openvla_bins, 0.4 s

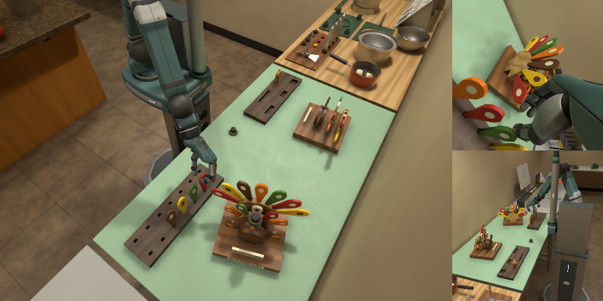R -83 81 882, -23 82 52, 83 44 -34, 23, tips 15 27 124, 21 66 125, 4 65 125. Base. Camera 920, 1 -60 -80

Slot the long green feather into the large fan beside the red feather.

129 128 128 128 128 128 63 128 128 128 128 128 128 128 128 128 139 128 123
